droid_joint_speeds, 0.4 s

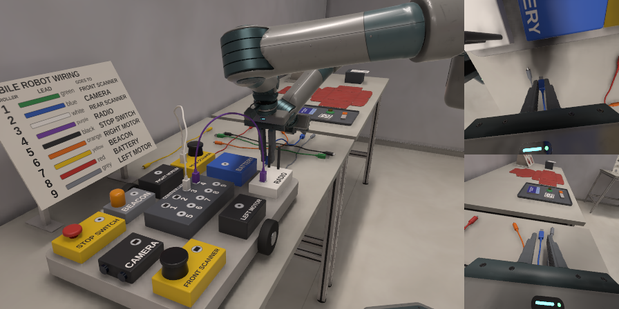R joints 78 -1 -127 69 65 -105 -24, 648 -180 49, 19 -84 -52, -98 -22 0, 28. L joints 82 39 -106 105 79 -61 -11, 576 160 64, 3 -17 -98, 98 19 0, 16. Torso joints 824. Base. Camera -22 1100 542, 57 -72 -39, -78 -62 0

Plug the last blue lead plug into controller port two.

[-0.03, 0.11, -0.09, -0.01, -0.07, 0.14, -0.03, 0.78, 0.00, 0.00, 0.00, 0.00, 0.00, 0.00, 0.00, 1.00, 0.000, 0.000, 0.000, 0.000]
